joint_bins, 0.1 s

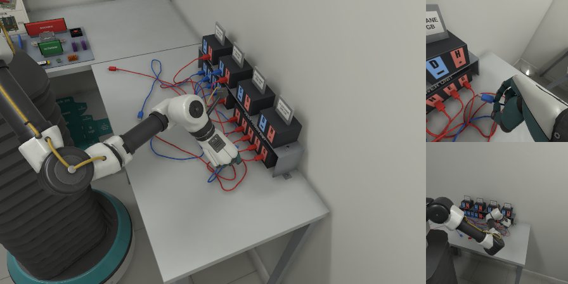R joints -7 47 98 13 -76 112, 407 -553 87, 39 11 -92, -3 -99 -13, 0, tips 17 38 106, 20 52 108, 7 45 62, -10 43 56, -22 42 51. Torso joints 452. Base. Camera -85 -905 825, 51 43 -75, 69 -72 6

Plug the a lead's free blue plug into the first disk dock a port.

127 133 141 147 123 127 0 128 128 128 128 128 128 128 128 128 128 128 128 128 128 128 128 128 128 128
